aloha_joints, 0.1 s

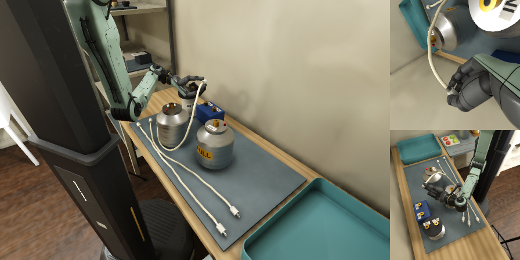R joints -11 0 99 -78 -101 -114, 459 -185 318, 22 -90 37, -22 -41 -88, 16, tips 19 37 148, 31 73 149, 8 71 150, -14 51 67. Torso joints 790. Base. Camera -380 -507 712, 73 32 -61, 39 -92 -2
[-0.199, 0.000, 1.737, -1.353, -1.755, -1.998, 0.14, 0.019, 0.037, 0.148, 0.031, 0.073, 0.149, 0.008, 0.071, 0.150, -0.014, 0.051, 0.067, 0.790, 0.000, 0.000, 0.000]

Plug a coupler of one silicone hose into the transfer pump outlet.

[-0.188, 0.019, 1.658, -1.360, -1.747, -2.092, 0.01, 0.019, 0.050, 0.145, 0.030, 0.068, 0.148, 0.007, 0.064, 0.146, -0.014, 0.051, 0.067, 0.790, 0.000, 0.000, 0.000]
